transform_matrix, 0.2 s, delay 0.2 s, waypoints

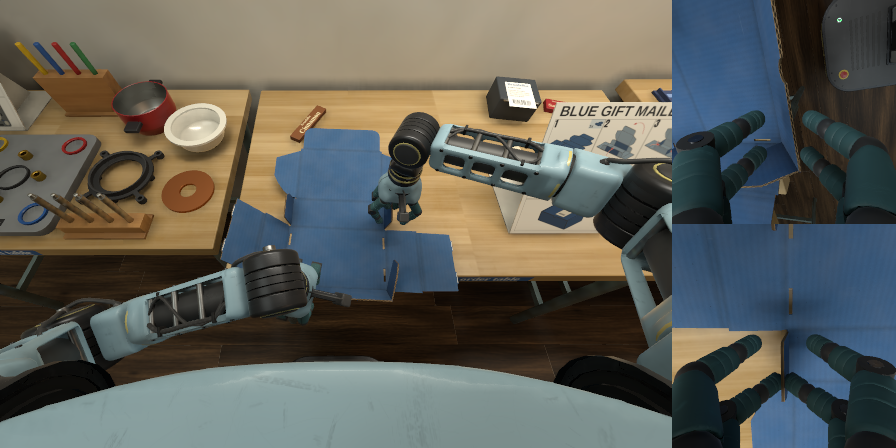R 462 -130 75, 0 0 -100, 6 100 0, 37, tips 19 -27 131, 19 27 131, -19 7 126, -19 -7 127. L 275 61 94, 24 -4 -97, -94 23 -24, 31, tips 19 23 131, 19 -24 131, -19 -24 131, -19 24 131. Base. Head 0 60. Camera 119 -1 632, 49 0 -87, -1 -100 0
right matrix: -0.998 0.064 -0.001 0.462 0.064 0.998 0.000 -0.130 0.001 0.000 -1.000 0.075; gripper: 0.037; thumb: 0.019 -0.027 0.131; index: 0.019 0.027 0.131; middle: -0.019 0.007 0.126; ring: -0.019 -0.007 0.127
left matrix: -0.233 -0.943 0.237 0.275 -0.972 0.231 -0.038 0.061 -0.019 -0.239 -0.971 0.094; gripper: 0.031; thumb: 0.019 0.023 0.131; index: 0.019 -0.024 0.131; middle: -0.019 -0.024 0.131; ring: -0.019 0.024 0.131
base: 0.000 0.000 0.000
head: -0.008 1.055

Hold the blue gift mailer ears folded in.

right matrix: -0.998 0.065 -0.001 0.462 0.065 0.998 0.000 -0.130 0.001 0.000 -1.000 0.074; middle: -0.019 -0.005 0.120; ring: -0.019 0.005 0.120
left matrix: -0.064 -0.874 0.483 0.280 -0.998 0.055 -0.031 0.065 0.001 -0.484 -0.875 0.051; thumb: 0.019 0.024 0.131
base: 0.001 0.000 0.000
head: -0.014 1.055
